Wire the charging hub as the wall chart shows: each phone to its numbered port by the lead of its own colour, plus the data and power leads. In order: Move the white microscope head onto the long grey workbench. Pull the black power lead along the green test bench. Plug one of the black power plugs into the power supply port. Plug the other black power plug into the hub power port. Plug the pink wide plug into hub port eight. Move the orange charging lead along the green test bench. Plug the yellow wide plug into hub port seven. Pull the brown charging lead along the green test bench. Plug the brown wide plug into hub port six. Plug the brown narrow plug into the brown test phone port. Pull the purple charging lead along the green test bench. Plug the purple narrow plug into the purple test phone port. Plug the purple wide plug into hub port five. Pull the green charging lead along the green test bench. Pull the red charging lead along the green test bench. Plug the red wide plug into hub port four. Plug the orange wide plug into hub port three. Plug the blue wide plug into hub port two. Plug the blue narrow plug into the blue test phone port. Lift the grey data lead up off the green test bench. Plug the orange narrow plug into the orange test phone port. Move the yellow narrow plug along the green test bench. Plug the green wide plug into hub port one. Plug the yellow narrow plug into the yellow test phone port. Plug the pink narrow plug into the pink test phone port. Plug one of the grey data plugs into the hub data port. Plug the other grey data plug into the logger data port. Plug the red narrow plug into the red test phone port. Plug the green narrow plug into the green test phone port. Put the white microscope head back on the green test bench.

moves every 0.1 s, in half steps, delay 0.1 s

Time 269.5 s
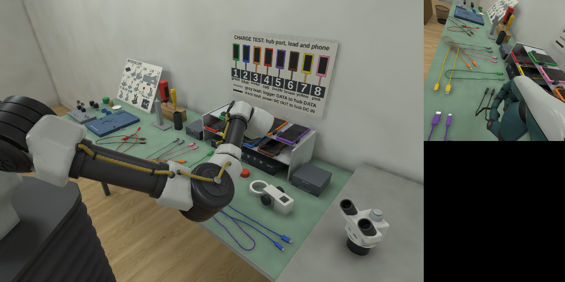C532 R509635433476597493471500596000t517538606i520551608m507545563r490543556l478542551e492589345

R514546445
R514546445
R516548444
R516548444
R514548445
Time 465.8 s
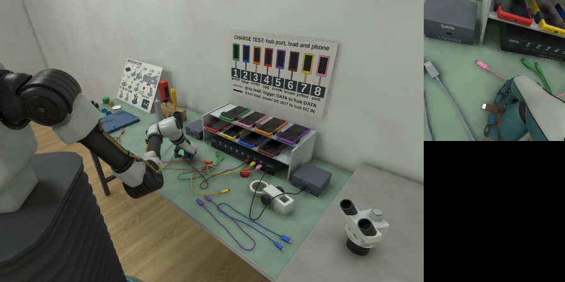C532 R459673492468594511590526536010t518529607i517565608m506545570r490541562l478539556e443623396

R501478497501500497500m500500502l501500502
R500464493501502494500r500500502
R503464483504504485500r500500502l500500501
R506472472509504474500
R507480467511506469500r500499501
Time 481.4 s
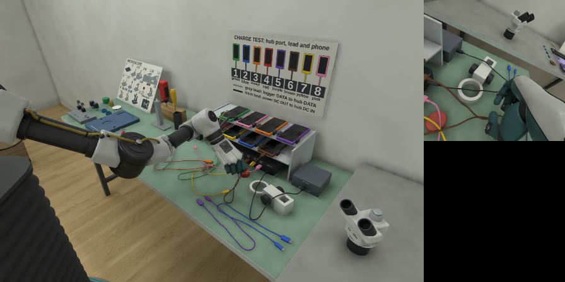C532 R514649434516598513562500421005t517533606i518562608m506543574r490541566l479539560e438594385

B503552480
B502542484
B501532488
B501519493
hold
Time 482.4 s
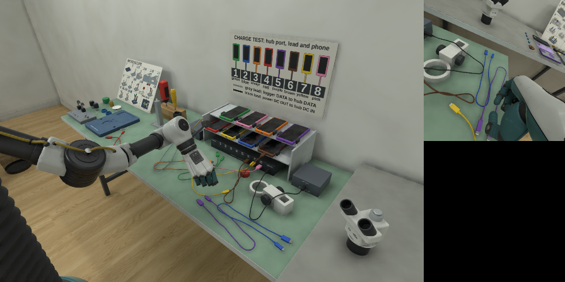C532 R492650422516598511556500417005t517533606i518562608m506543574r490541566l479539560e412594379

hold
hold
R499500496
R506510487498492501500
R514522474497484502500
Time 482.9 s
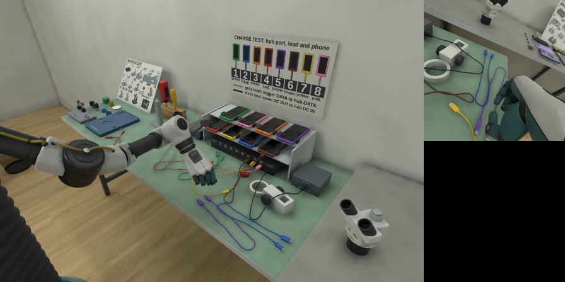C532 R491649422516598511556500417005t517533606i518562608m506543574r490541566l479539560e412594378

R518532462498478504500
R517536457499474503500
R511536466500478500500
R503534479500484500500
R498520489
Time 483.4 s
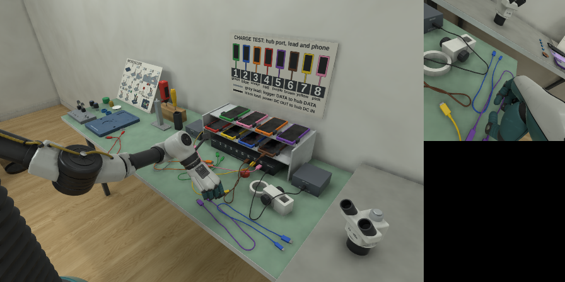C532 R496659413512599512571500429005t517533606i518562608m506543574r490541566l479539560e413593370

hold
hold
hold
B501498495
B505491481
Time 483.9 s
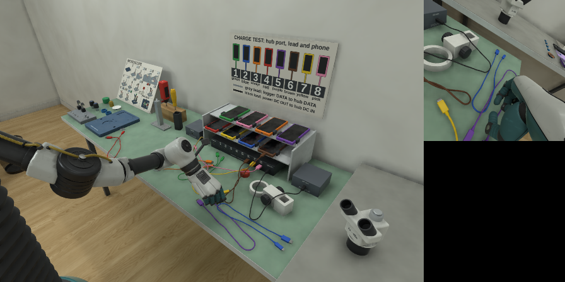C532 R496662412511599513573500432005t517533606i518562608m506543574r490541566l479539560e413594369

B510483464
R503502501500500500500 B513476450
B514472444
B513473446
B511479457
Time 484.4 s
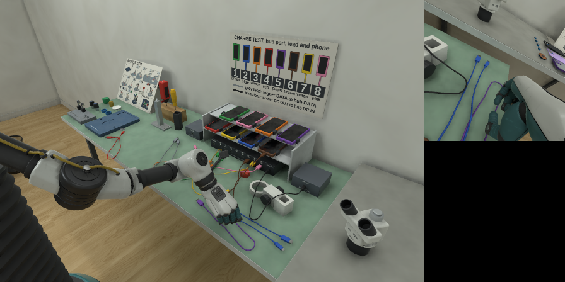C532 R511662388513599511562500422005t517533606i518562608m506543574r490541566l479539560e422594358

B507488473
hold
hold
hold
hold
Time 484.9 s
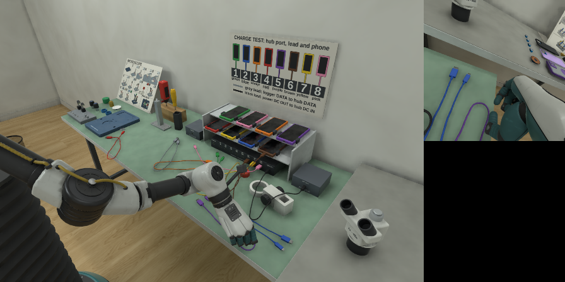C532 R518662373514598510556500417005t517533606i518562608m506543574r490541566l479539560e427593349

hold
hold
hold
hold
hold
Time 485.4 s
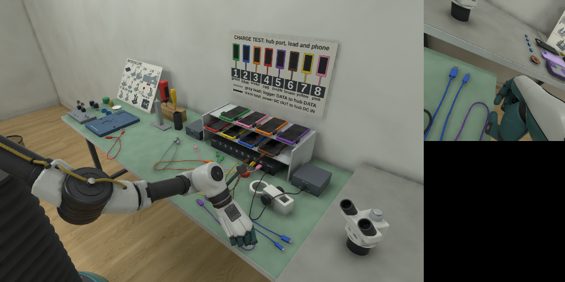C532 R518662373514599510556500417005t517533606i518562608m506543574r490541566l479539560e427594350

hold
R494486516500484500500t500498500i500502500
R487478535500468500500
R482474548500452500500
R476476557500442500500
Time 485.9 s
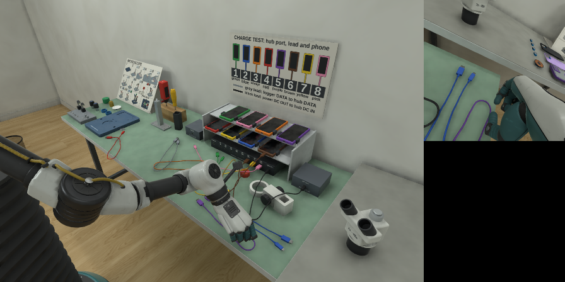C532 R517660376513599511565500424007t517531606i518563608m506543574r490541566l479539560e427591346

R473480561500438500500
R473486561500436500500
R471490558503436501500
R469494559503436501500
R470498556503436501500
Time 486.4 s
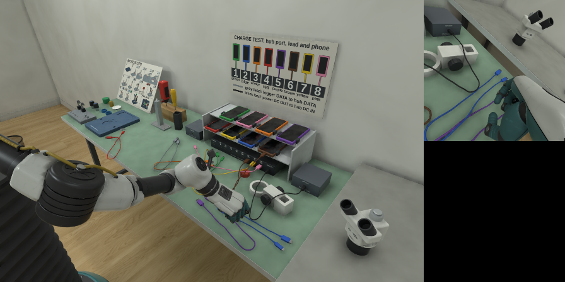C532 R510657392505599516596500471008t517531606i518564608m506543574r490541566l479539560e431577336

R470500556503434501500
R469504554503436501500
R469506552503438501500
R472510545503444501500
R474512541503450501500
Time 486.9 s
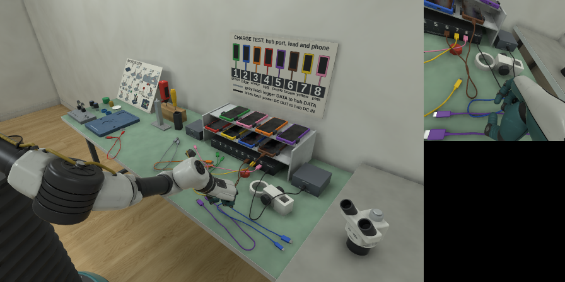C532 R502659407494598518595501530008t517531606i518564608m506543574r490541566l479539560e431577336

R477516537503454501500
R479520530502462499500
R481520522500472500500
R488510511500484500500
R495500503
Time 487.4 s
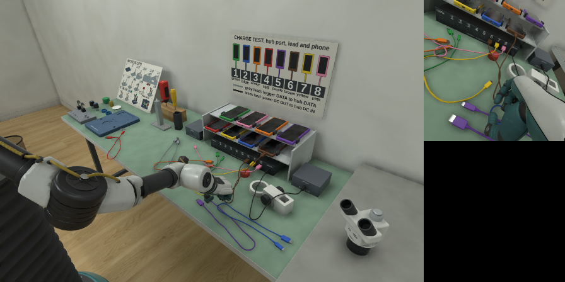C532 R496664416487598516577500563008t517531606i518564608m506543574r490541566l479539560e429587341

hold
hold
R490512507498500497500t500501500i500499500
R486528514495498496500t501504498i501496498m500500499r500500499l500500499
R487534513496498498500t500502499i500498499m500501500r499500500l500500499
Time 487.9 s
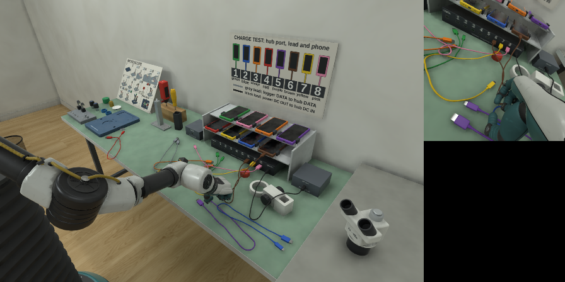C532 R496666417487598515576500565007t517531606i518564608m506543574r490541566l479539560e428589343

R491532508498498497500t501505498i501495498m500500498r500500498l500500498
R495526503t500499501i500500501m500500501r500500501l500500501
R496516501t500503499i500496499m500500498r500500499l500500499
R497506499500500500500t500499501i500500501m500500501r500500501l500500501
Rt500499501i500501501
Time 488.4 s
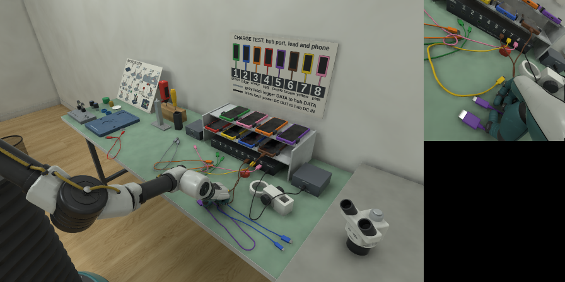C532 R494675419489598513575500567002t518534605i519559607m506543573r490540565l479539559e423598348

Rt499498502i499503502
Rt499498502
Rt500503501i500497501
Rt500504501
Ri501495500
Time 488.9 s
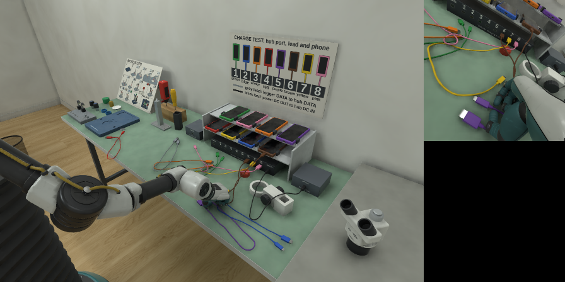C532 R494675419489598513575500567001t518535606i518559608m506543574r490540566l478539559e423598348

Ri501495500
Ri500496500
Rt499496500i500496500
Ri500496499
Rt500497500i501496499
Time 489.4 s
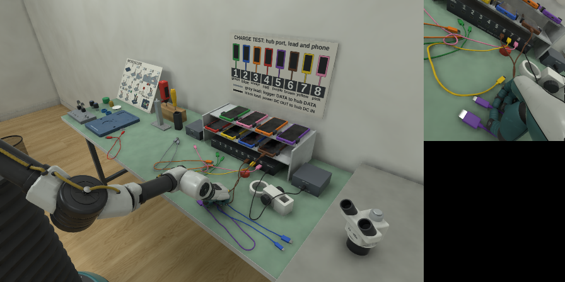C532 R494675419489598513575500567000t518538606i519553608m507543574r490540566l478539559e423598348

Ri501496499
R494498499i500500501
Rt500505499i500497498m500500499r500500499l500500499
Rt500509496i501493495m500500497r500500497l501500497
Rt501512495i502490494
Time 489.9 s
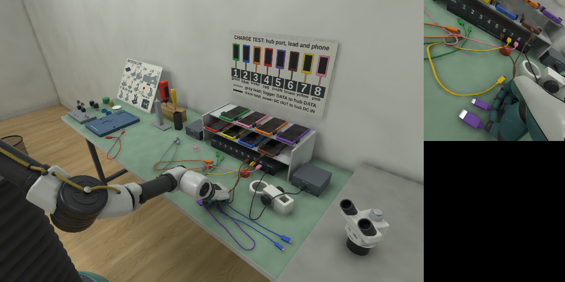C532 R494675419489598513575500567000t518535606i519550607m507543574r490540566l478539559e423598348

Rm500500497r500500497l501501497
R497494499t501509496i501492495m500500497r500500497
R499486498t501510495i502491494m500500497l500500498
R507480493t501510496m500500497r500500497l500500498
R519480482500502500500t500506498i501494497m500500497l500500498
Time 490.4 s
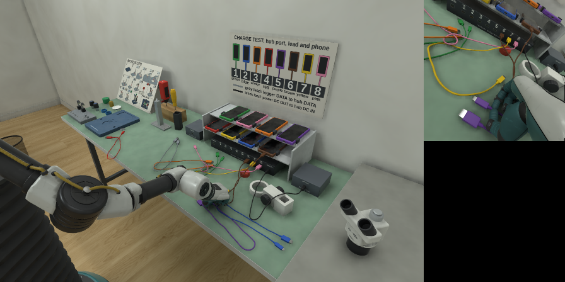C532 R494674419488598513575500567000t518537606i519550607m507544569r490540561l479540555e424598348

R527486472t500504499i501496498m500500497r500501497l500501498
R531492470500502500500m500501498
R531496470500504500500r499502499
R531496470
R529496468499504498500r500501501
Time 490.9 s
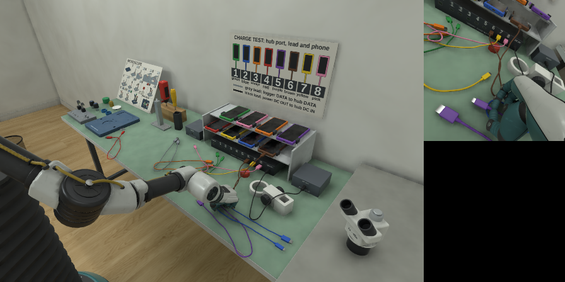C532 R502672412488598513576500565000t518537607i520550608m507544565r490541557l479541552e426594349

R531494470499504498500m500500501l500500501
R528498470500504500500
R524504472500506500500
R516506480i500497497m500500501r500499501
Rt500501499i500502499m500499504r500498503l500500502
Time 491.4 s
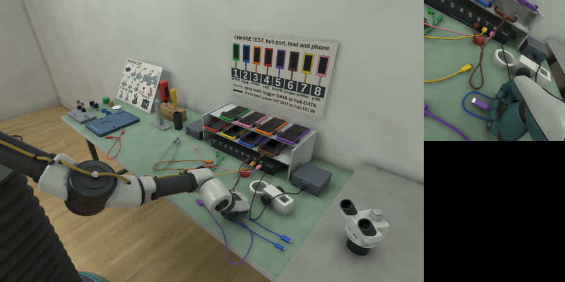C532 R511673404489598514579500562000t518537607i520550608m507544566r490542558l478541553e428593355

Rt500498499i499508499m500500506r500499503l501497504
R494494499t500496500i499509500m500500503l501498504
Ri499508500m500500505r500500502l501499503
Ri499504500r500500502
Rr500500502l500500502
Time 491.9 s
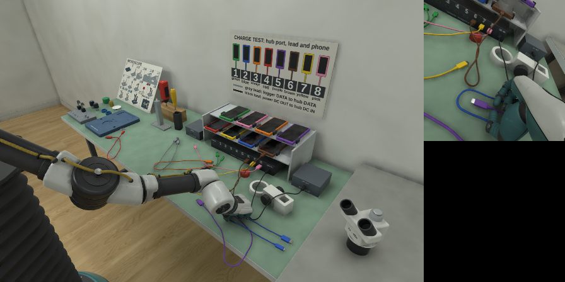C532 R512674403489598514579500561003t518534606i519560608m507544572r490541562l479539557e429593358

Rr500500502
R494484499500504500500i500499500r500500502
R493466500500508500500
R490458499500514500500t500499500i500501500r500499501
R483468504500522500500i500501500
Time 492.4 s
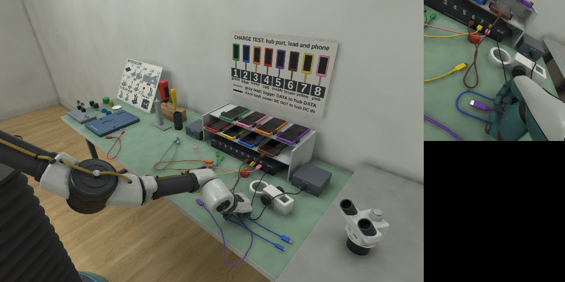C532 R512671403490598514581500559004t518533606i518561607m507544574r490541565l479539559e429592353

R480480506500530500500
R479486509500534500500
R479488509500536500500
R479490509500538500500
R481490508502538499500
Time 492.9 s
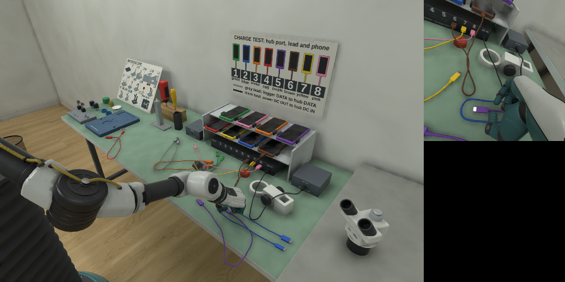C532 R508666405494599515593500536005t518532606i518562607m507544574r490540566l479539559e427590342

R483492507502538499500
R481492508501538502500
R482492509501536502500
R482490509500536500500
R481492508499538498500
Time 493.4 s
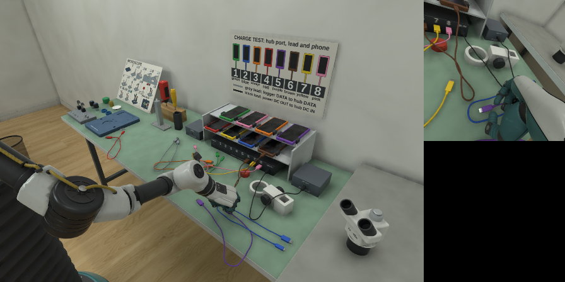C532 R504665407499598518600500502005t518532606i518562607m507544574r490540566l479539559e425594342

R483490507499538498500
R481492508500536500500
R482492509500536500500
R484492508500536500500
R481492508498536501500
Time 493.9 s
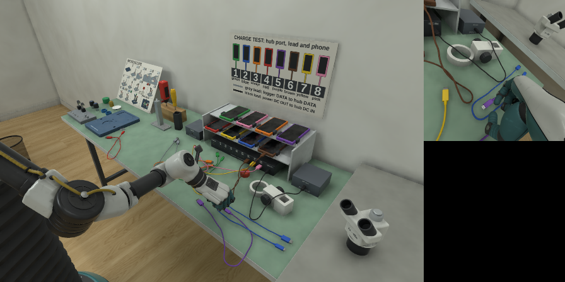C532 R500663409506598517595500467005t518532606i518562607m507544574r490540566l479539559e421601347

R481494508498536501500
R484494508500536500500
R484492508500536500500
R486492507500532500500
R489494505500518500500
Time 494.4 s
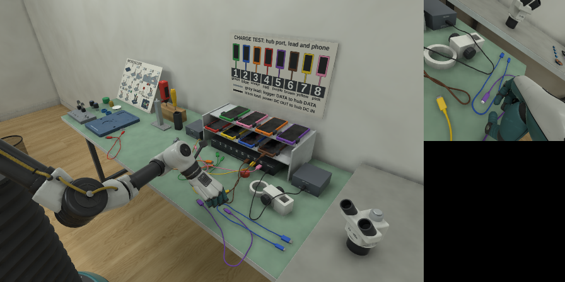C532 R496662411511598514578500437005t518532606i518562607m507544574r490540566l479539559e417607359

hold
hold
R499496498
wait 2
R500496500
hold
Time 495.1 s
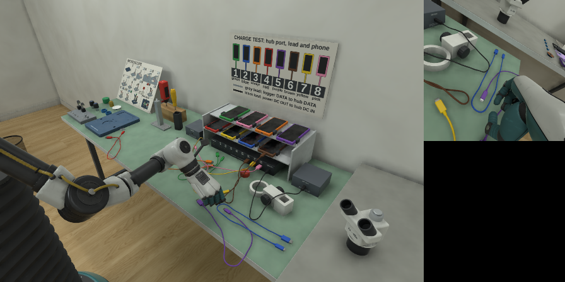C532 R495662411512598513573500431005t518532606i518562607m507544574r490540566l479539559e416608362

hold
R508518509t500502500i500498500
R517540515t500502499m500500499
R513548516t500501500i500501500m499500500
R508544512t500502499i500498499m500500499
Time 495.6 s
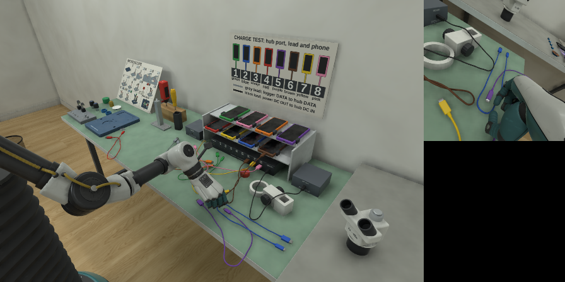C532 R498668413511599513573501431003t518534606i518560608m507544574r490540566l479539559e415609368

R502534506t500499500i500500501m500500501
R498522501t500501499i500498499m500500499
R496508498t500499501i500500501m500500501
Ri500501501
Rt500504501i500497502
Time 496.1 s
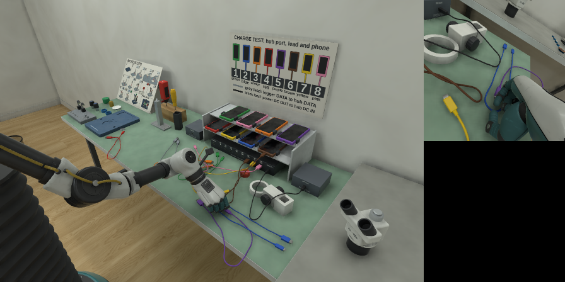C532 R499674414513598513573499432002t518534606i518559607m506544574r490540566l479539559e413611375

Ri500496501
Rt500504500
Rt500502500i501495500
hold
Rt500503500i500497501
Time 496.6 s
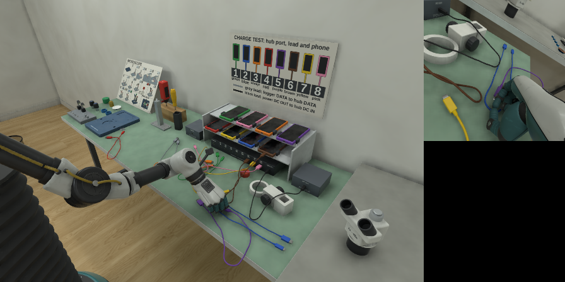C532 R499674414513598512573499432000t518539607i519553607m507544575r490540566l479539559e413611375

R497498499t500504500i500497500
R498486497i501496499
R496468493498500501500t500500499i500499499
R494446487497500502500t501504497i501495497m500500498r500500499l500501499
R495430482497500502500t501509494i501491494m500500497r500500497l501500497
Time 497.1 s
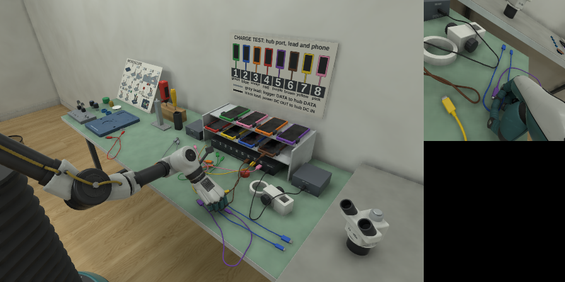C532 R499670414512599512573500431000t517540607i519551608m507544575r490540566l479539559e413610373

R496426479496500505500t502512493i502489493m500500497l501500497
R498426479495500503500m500500497r500500497l501500497
R504426478494500502500i501491494m500500497r500500497l500500497
R511428476491500501500m500500497r500500497
R517430474489500502500t502509495i501492495m500500497r500500497l500501498
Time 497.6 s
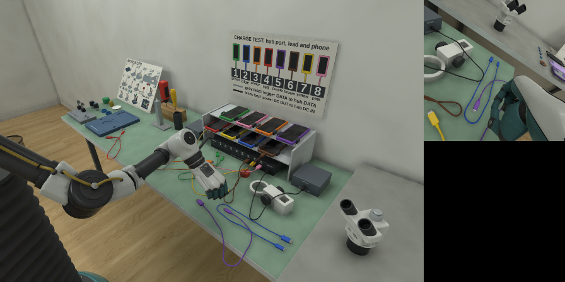C532 R499652408510599507573498432000t517541606i520550607m507544570r491540561l479539555e420604361

R521432474488500501500t501504498i501497498m500500497r500500497l500501498
R523434473489500498500t501501499i500500499m500500497l500501498
R523434473489502498500m500501498r499502499l500501499
R524434472489502498500m500501500r499502501l500501501
R527434472489500498500t500501499m500500501l500500502
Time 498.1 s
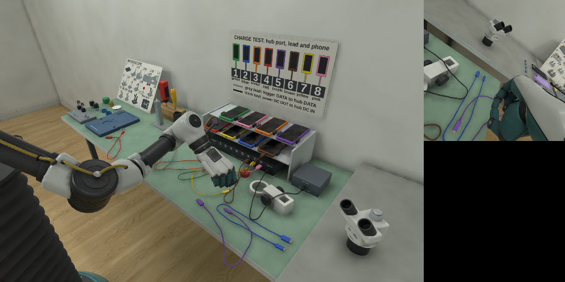C532 R506634400510599497572490432000t517540606i520552607m507544565r490541558l479541552e428594358

R527436472489500498500m500499502r500500502
R527438472488502496500
R529438471489502495500
R532440472490502492500m500500501l501500501
R533440471492504491500
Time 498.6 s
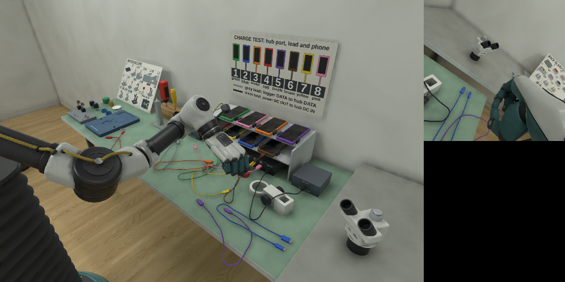C532 R515618393514598487571481432000t517540606i520552607m507544567r490541560l478540554e432586358

R534442472492504491500
R536440474492502491500
R529438478492502491500
R522434483493502493500
R515432490
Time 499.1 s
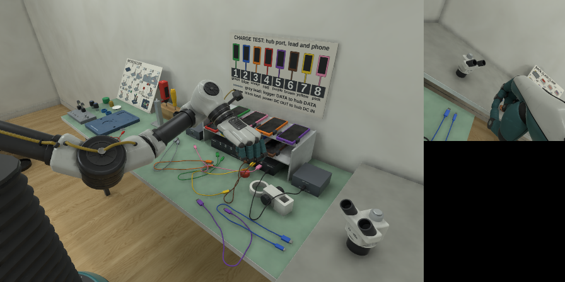C532 R524603386520596479568471432000t517540606i520552607m507544568r490541560l479540555e435581362

R508434497498500497500
R501450502
R498476501
hold
hold
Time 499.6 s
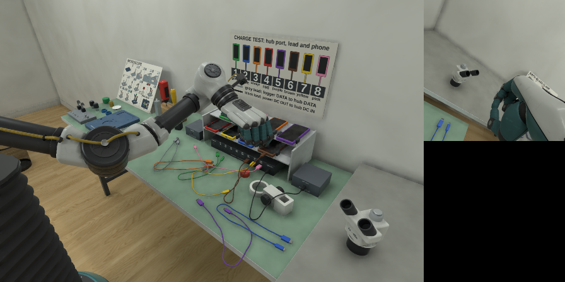C532 R527591385521595478567469433000t517540606i520552607m507544568r490541560l479540555e436578368

hold
hold
R494496499
R493496500
hold
hold
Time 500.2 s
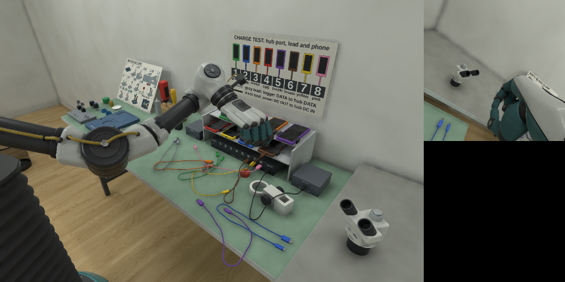C532 R526591386522595478567469433000t517540606i520552607m507544568r490541560l479540555e436578367

R496496498
Rt500502499
R494500499
R493522504501492502500t501499500i500501500m500500502r500500502l500500501
R492546513502480503500t500495501i499507501m500500504r500499504l500500502
R489566524502468506500t500492501i499510501m500500506r500499505
R486578533504458509500i499509500r500499503l500500502
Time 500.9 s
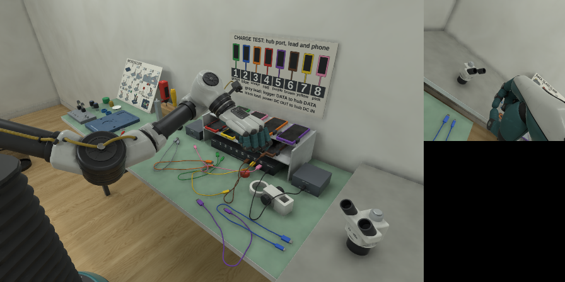C532 R526599388522596480574470440000t517537606i519556608m507543571r490540563l479540556e436578362

R482588541505452511500t500496500i499504500r500500502
R479592545506450513500l500500502
R478594543507450514500t501500500l500499501
R477596542507448514500
R476598535506444513500t500501500l500499501
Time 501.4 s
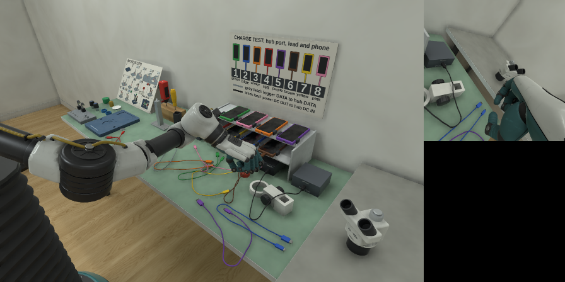C532 R521625399517598493596482477006t518532607i518562608m507543574r490540566l478540559e436574346

R474600529508442512500
R468598521511440512500
R464590514512438514500
R456572503513440516500
R448554494514444517500
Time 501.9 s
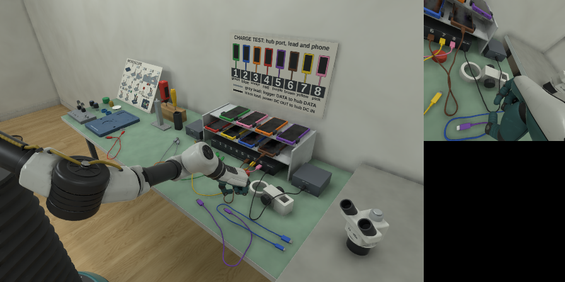C532 R512651406503600507595495530005t517533606i518562608m507543574r490540566l478539559e432580341

R451540487512456514500
R462534487511470509500
R474524491507482507500
R486508497
hold
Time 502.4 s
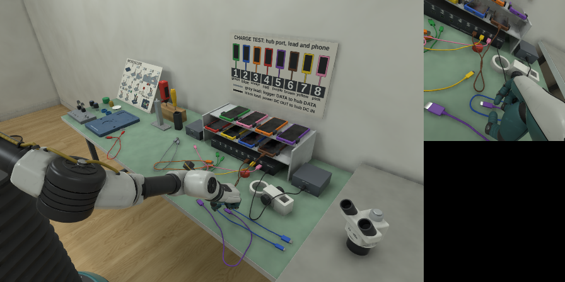C532 R503662404490598514582500557005t517533606i518562608m507543574r490540566l478539559e432577337

hold
R494496502i500499500
R488508511500498500500
R482520519
R476530525499496498500
R477534527499496498500
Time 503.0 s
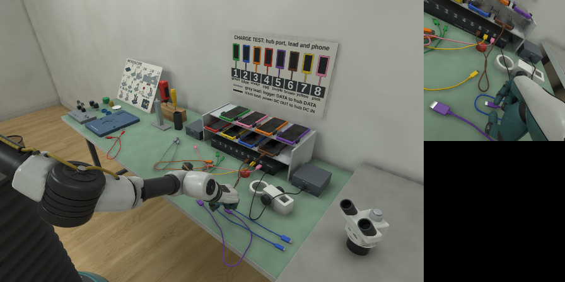C532 R501665406489598514582500558005t517533606i518561608m507543574r490540566l478539559e430582338

R484534520
R491530508500498500500
R494522502
R496512501
R496504501
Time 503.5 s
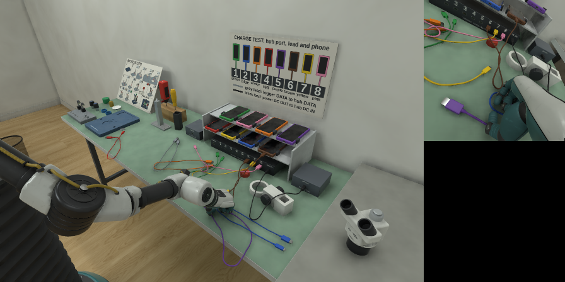C532 R498674410489598514580500560004t517533606i518561608m507543574r490540566l478539559e425594343

hold
hold
Rt500504500i500495500
hold
hold
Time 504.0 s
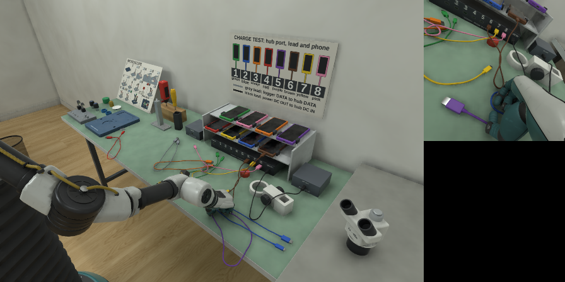C532 R498675410489599514580500560001t517535606i518558608m507543574r490540566l478539559e425595344

Ri500496500
Rt500501501i500496501
Rt500501500i500496500
Rt500502501i500496500
Rt500503500i501496499
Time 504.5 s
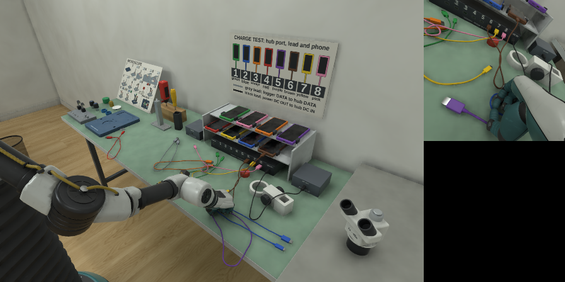C532 R498675410490599514580500560000t517538606i519553608m507543574r490540566l478539559e425595344

Rt500504500i501496499
Rt500504500i501496499
Rt500502499i500497499
Rt501506497i501493496m500500497r500500498l501500498
Rt501510494i502490493r500500497
Rt501511494i502489493m500500497r500500497l501501497
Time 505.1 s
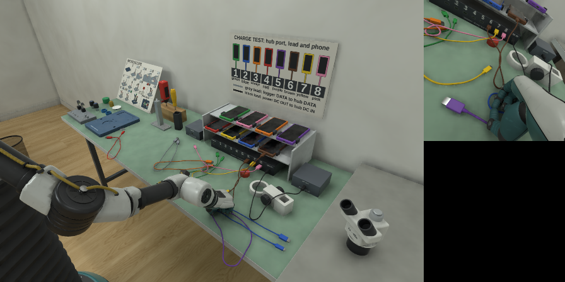C532 R498674410490599514580500560000t518538606i519551608m507544574r490540566l478539559e425595344

R497498499m500500497r500500497
R497490499m500500497r500500497l501500498
R497480499498502501500m500500497r500500497l500500498
R496462498491504508500t501512493m500500497r500500497l500500498
R497450495483508518500t501509495i502492494m500500497l500500498
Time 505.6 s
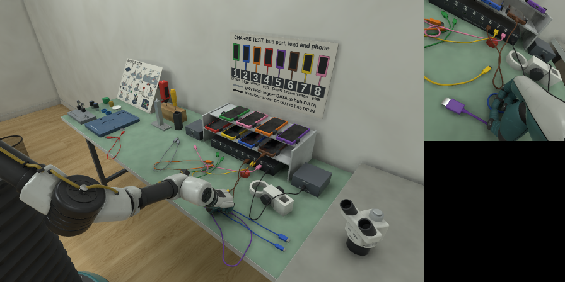C532 R498673410489599513580501560000t517538607i519551608m507544569r490540561l479540555e425593342

R497442495479508523500t501508496i501493495m500500497r500501497l500501498
R496442493479508526500t501509495i502492494m500500497l500501498
R497440492479508526500t501510495i501491494
R497442492481508525500t500511494i499490493m500501498r499501499l500501499
R496444493481508525500t501512493i502489492l500501499
